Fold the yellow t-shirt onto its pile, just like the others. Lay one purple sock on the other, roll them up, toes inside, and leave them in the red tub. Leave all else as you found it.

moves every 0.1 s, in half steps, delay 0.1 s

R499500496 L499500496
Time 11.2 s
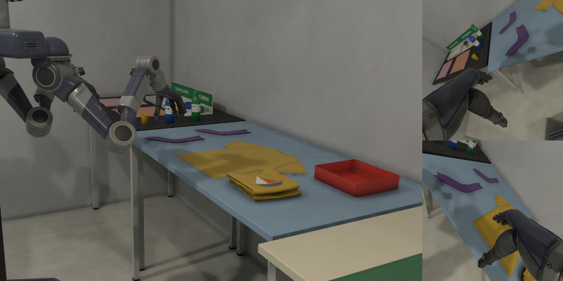C515 R459598702500600500561500579096t515488623i521606624m504606625r487607622l472604602e427601627 L368601758500600499439500421096t515512623i521394624m504394625r487393622l472396602e342602682

B502499499
B507495495
B514489490
R508506498 L508502498 B522483485
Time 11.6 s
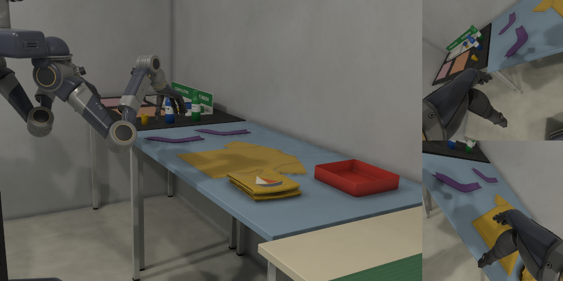C515 R461597701501600500562500578096t515488623i521606624m504606625r487607622l472604602e429601626 L370601758501600499438500421096t515512623i521394624m504394625r487393622l472396602e343602683

B529478480
B534473476
B539469472
B543466469
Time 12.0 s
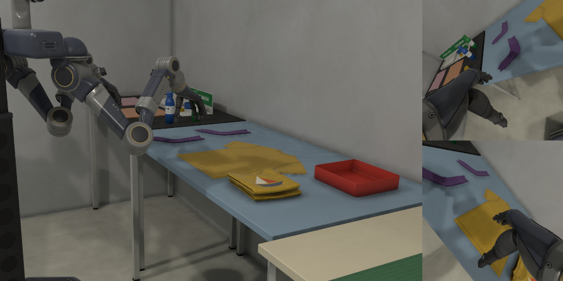C515 R481598696500600500567500574096t515488623i521606624m504606625r487607622l472604602e442601624 L395601758500600499433500426096t515512623i521394624m504394625r487393622l472396602e360602685

B547463466
B551460463
B552459463
B552459463
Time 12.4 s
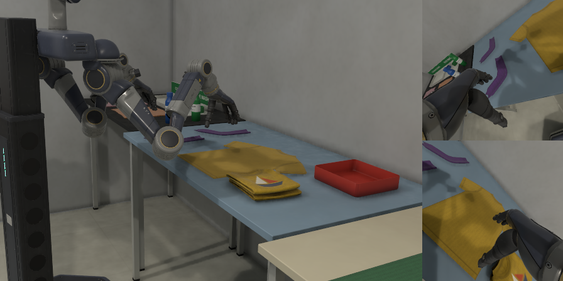C515 R512599683500600500575500566096t515488623i521606624m504606625r487607622l472604602e465601617 L433602755500600499425500433096t515512623i521394624m504394625r487393622l472396602e390602687

B551459463
B551459463
B550460465
B547462467
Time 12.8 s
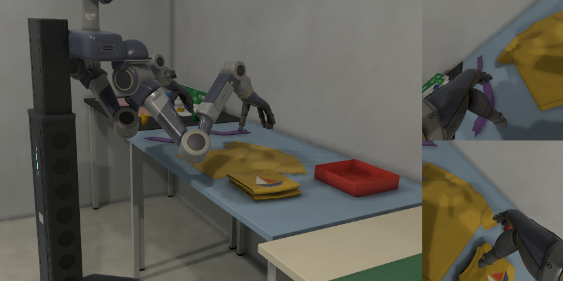C515 R543599667500600500582500557096t515488623i521606624m504606625r487607622l472604602e488601607 L473602747500600499418499443096t515512623i521394624m504394625r487393622l472396602e422601685

B543466469
B538470472
B533474477
B527479481
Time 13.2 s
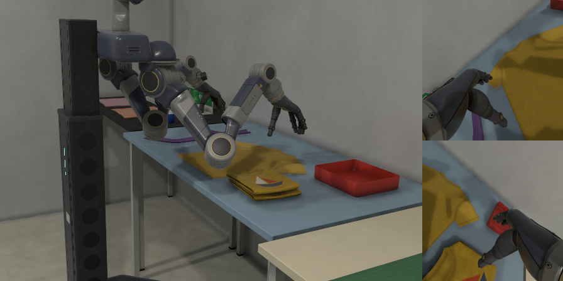C515 R567599651500600500587500549096t515488623i521606624m504606625r487607622l472604602e508601596 L504601738500600499413500450096t515512623i521394624m504394625r487393622l472396602e449601680

B521484485
B514489490
B507495495
hold
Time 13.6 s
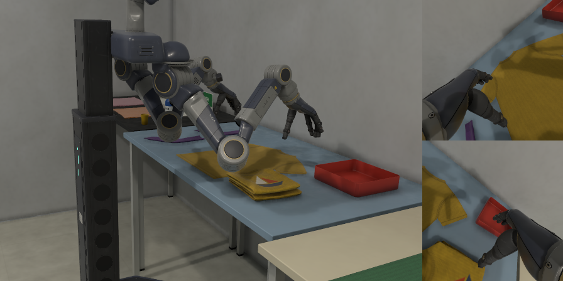C515 R577599644500600500589500546096t515488623i521606624m504606625r487607622l472604602e517601590 L517602733500600499411499454096t515512623i521394624m504394625r487393622l472396602e462602676

hold
hold
hold
R500500500t500501500i500499500m500499500r500499500 Lt500499500i500501500m500501500r500501500
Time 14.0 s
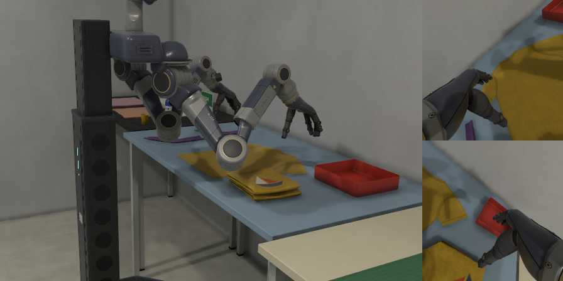C515 R576598644500600500589500546096t515488623i521606624m504606625r487607622l472604602e517601590 L517601733500600499411500454096t515512623i521394624m504394625r487393622l472396602e462602676

R489500505500496500500t500509501i500491501m500491500r500491500l500493504 L500502506500504500500t500491501i500509501m500509500r500509500l500507504
R478500510500492500500t500511501i500487501m500488500r500488500l500491505 L499502513500508500500t500489501i500513501m500512500r500512500l500509505
R472500512500490500500t500515501i500486501m500488500r500488500l501491504 L502504516500510500500t500485501i500514501m500512500r500512500l501509504
R470500512500490500500t500513500i500488500m500488500r500488500l501490504 L505504517502512499500t500487500i500512500m500512500r500512500l501510504
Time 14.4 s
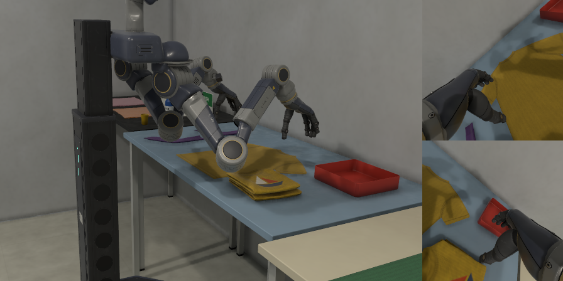C515 R573599645500600500587500549083t515497624i521595625m504597625r488597622l472597606e516602590 L518602735500600499409499458083t515503624i521405625m504403625r488403622l472403606e464601677

R467502515500488500500t500513500i500488500m500488500r500488500l500492503 L505506519502514499500t500487500i500512500m500512500r500512500l500508503
R463504517500486500500t500513500i500489500m500488500r500488500l500486502 L506508523500516500500t500487500i500511500m500512500r500512500l500513502
R460504520500484500500t500513500i500488500m500488500r500488500l500487500 L507510525500518500500t500488500i500511500m500512500r500512500l500513500
R458504520500484500500t500510500i500495500m500488500r500489500l500490499 L507510525502520499500t500497500i500501500m500501500r500506500l500507499
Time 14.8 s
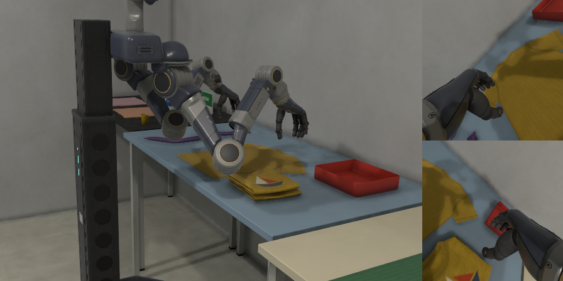C515 R566600648500600500582500558053t515513624i521580626m504582625r488582622l473583610e514604590 L520604739499600500405499468053t515487624i521420626m504418625r488417622l473416610e467601681

R455504523500482500500t500502500i500494500m500495500r500495500l500498499 L508510527502522499500t501487498i500506499m500503499r500506500l500504499
R453504524500480500500t500502500m500496500r500496500l500497500 L508512529502522499500t500498500i500503500m500504500
R449506527500480500500m500499500 L508514529502524499500t500492499i500508499m500505499
R448508529500480500500t500508499i500495499m500497499 L508514529502524499500t499503500i500501500m500502500
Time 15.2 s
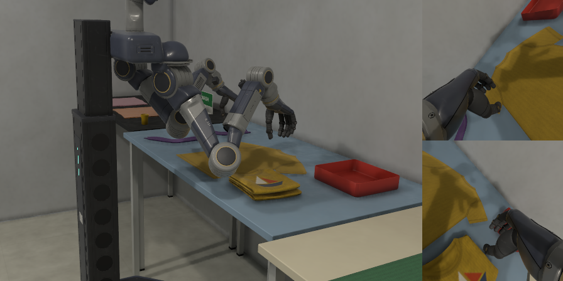C515 R557601653500600500573500569039t515519624i521573626m504574625r488574622l472576609e511607592 L522606745499600502401500485038t516478624i521426625m504423625r488425622l473423609e472601687

R446508530500478500500t500502500i500498500m500499500e491508505 L509514531502526499500t500503500i500499500m500501500
R444508530500476500500i500501500 L509516533502528499500
R443508533501476502500i500502500 L509518533502528499500t500502501e520490536
R439510536501478502500 L509518533502528499500
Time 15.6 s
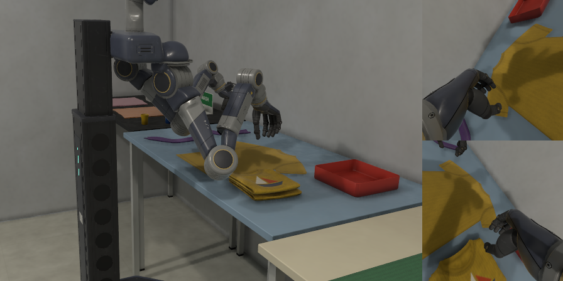C515 R545603660500600500559500580034t515522624i521571625m504572625r488573622l472575609e509610593 L525610752500600504400500506040t515481624i521426625m504425625r488425622l473423609e476600695

R440512538500476500500t500499500 L507520533502528499500
R440512540500476500500 L507520531501528498500
R439512540500476500500 L507520531501528498500
R439512542500474500500 L506520529502530499500
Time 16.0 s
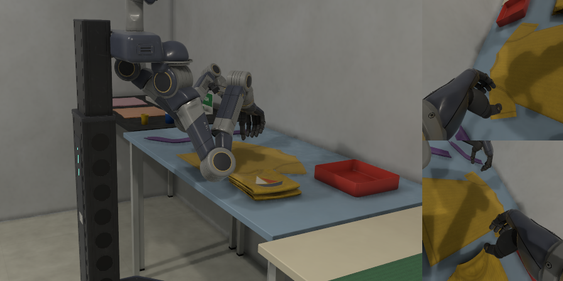C515 R532606669500600500544500590036t515521624i521572625m504572625r488573622l472575609e506612597 L527615759501600505404500528040t515481625i521426625m504425625r488425622l473423609e479599704

R440512544500474500500e507504517 L506522529502530499500
R440512544500474500500e509502516 L506522529502528499500
R438512544501476502500 L506522528500528500500
R436514547501476502500 L505522526499528498500
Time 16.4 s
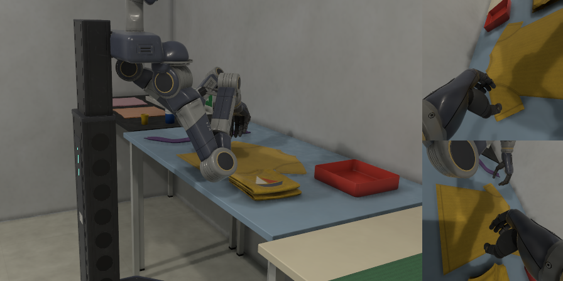C515 R518609678500600499525500597036t515521624i521572625m504572625r488573622l472575609e507614601 L529620766502600505413499549040t515481625i521426625m504425625r488425622l473423609e481598714

R438514546500476500500 L503522524501526498500
R438514546502476499500 L503522524501524498500
R441516548502476499500 L504522522501524498500
R443516547500476500500 L503520520502524499500
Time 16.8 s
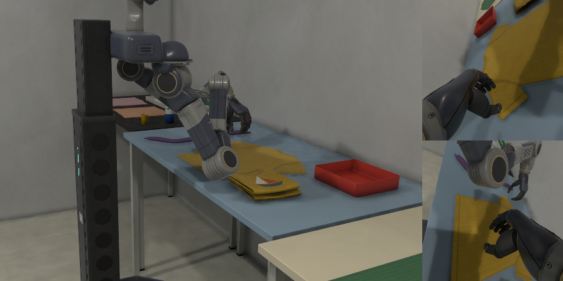C515 R505612689500600500506500600036t515521624i521572625m504572625r488573622l472575609e509615608 L531625772505600505425500566040t515481625i521426625m504425625r488425622l473423609e482597723

R445516547500476500500 L501520518502522499500
R446516546502478501500e515494533 L500520516501520498500
R450518543502480501500 L502516514499518498500
R454520542500480500500 L502514514500518500500
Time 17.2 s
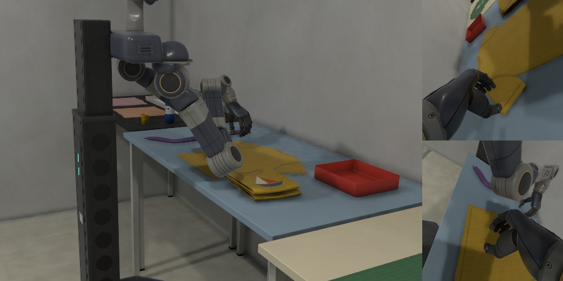C515 R493616700500600500488500599036t515521624i521572625m504572625r488573622l472575609e513614616 L531630776506600505437500578040t515481625i521426625m504425625r488425622l473423609e481596730

R457520541500482500500 L501514512502516499500
R459518539502482499500 L499514511501514498500
R462520536502484499500 L498510509499512498500
R465522533501486502500 L500508506500508500500
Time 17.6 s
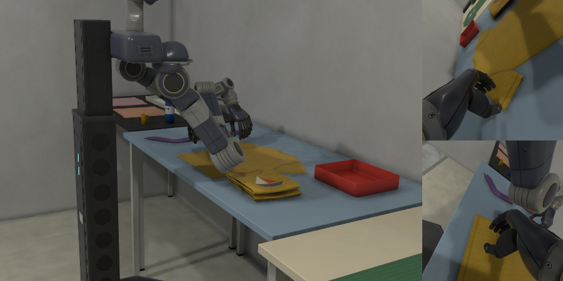C515 R483621709501600499474501597036t515521624i521572625m504572625r488573622l472575609e515613624 L532633779507600504447500585040t515481625i521426625m504425625r488425622l473423609e481594736

R469524531501486502500
R473526528502486499500 L498500499500502500500
R474526526502488499500
R476526525502490499500
